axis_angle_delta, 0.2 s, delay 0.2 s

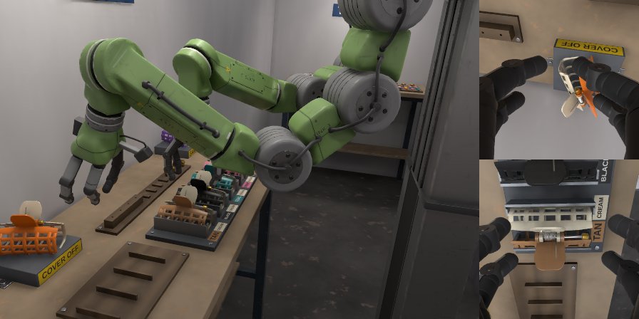R 424 128 984, 1 0 -100, -100 0 -1, 82, tips 18 -49 147, 18 50 147, -18 48 147, -18 -48 147. L 547 332 1019, 35 -16 -92, 0 98 -17, 20, tips 19 18 147, 18 -18 147, -18 -40 147, -18 41 147. Base. Camera 127 899 1333, 23 -91 -35, -96 -26 4

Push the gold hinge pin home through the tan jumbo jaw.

right position: -0.8 4.2 -0.9; rotation: 0.99 -0.10 -0.12 0.3; gripper: 8.2; thumb: 0.0 0.0 0.0; index: 0.0 0.0 0.0; middle: 0.0 0.0 0.0; ring: 0.0 0.0 0.0
left position: 0.0 0.0 0.0; gripper: 2.0; thumb: 0.0 0.0 0.0; index: 0.0 0.0 0.0; middle: 0.0 0.0 0.0; ring: 0.0 0.0 0.0
base: 0.0 0.0 0.0
